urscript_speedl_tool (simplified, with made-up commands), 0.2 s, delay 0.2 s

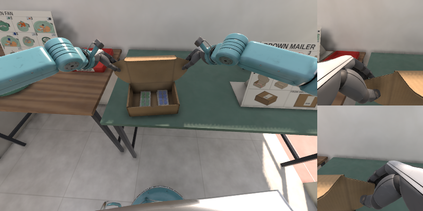R 123 334 488, -59 79 19, 31 0 95, 20, tips 15 29 125, 21 63 126, 4 63 126. L -188 332 468, 56 79 26, 43 0 -90, 21, tips 15 -29 125, 21 -67 125, 4 -64 125. Base. Camera 512, 0 80 60, 100 0 0

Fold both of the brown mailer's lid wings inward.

right: speedl(in_tool([0.000, 0.000, 0.000, 0.00, 0.00, 0.00]), a=5)
right: rq_move(249)
right: set_thumb([0.000, 0.019, 0.000])
right: set_index([0.000, -0.023, 0.000])
right: set_middle([0.000, -0.017, 0.001])
left: speedl(in_tool([-0.003, 0.003, 0.002, 0.00, 0.00, 0.00]), a=5)
left: rq_move(237)
left: set_thumb([0.000, -0.015, 0.000])
left: set_index([0.000, 0.012, 0.000])
left: set_middle([0.000, 0.016, 0.000])
set_base([0.000, 0.000, 0.00])
